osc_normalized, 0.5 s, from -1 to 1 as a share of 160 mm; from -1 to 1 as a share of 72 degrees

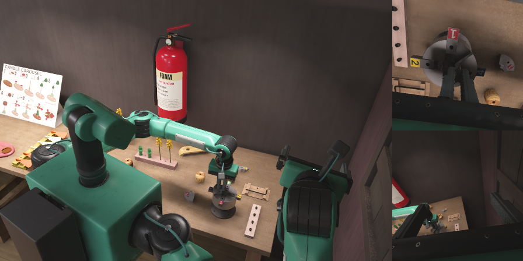R 253 -503 639, 95 20 -25, 19 -98 -7, 110. L 526 -154 130, 1 0 -100, -23 97 0, 11. Base. Camera -334 -578 1085, 68 44 -58, 56 -83 3

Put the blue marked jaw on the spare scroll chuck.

[0.000, -0.001, 0.000, 0.000, 0.000, 0.000, -1.00, 0.002, -0.003, 0.026, 0.000, 0.000, 0.000, 1.00, 0.000, 0.000, 0.000]
